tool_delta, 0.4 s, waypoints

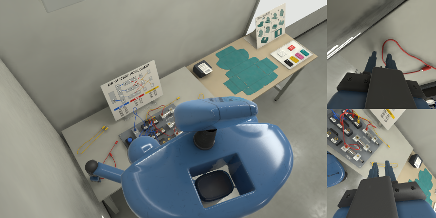R 316 1286 839, -47 74 48, 10 -50 86, 22. L -361 1555 438, 1 100 0, 14 0 99, 30. Base. Camera 1586, 3 85 53, 100 -4 0

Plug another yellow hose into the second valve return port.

R500500500 L507542461495491487492 B500500500
